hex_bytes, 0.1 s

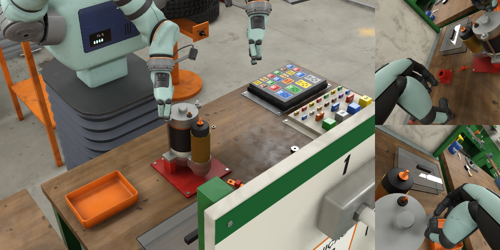R -70 614 849, 0 100 0, -5 0 -100, 1, tips 15 28 91, 16 48 92, 5 37 59. L 151 543 996, 0 100 0, 3 0 100, 15, tips 14 -20 91, 14 -59 92, 6 -37 62. Base. Camera 795, -2 60 80, 100 3 0

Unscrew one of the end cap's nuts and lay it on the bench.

8068007FE7FF7FD576FFF7FA8167F68027EF7F58008017EE800800800800800800CE2800800800800800800800800800800800800
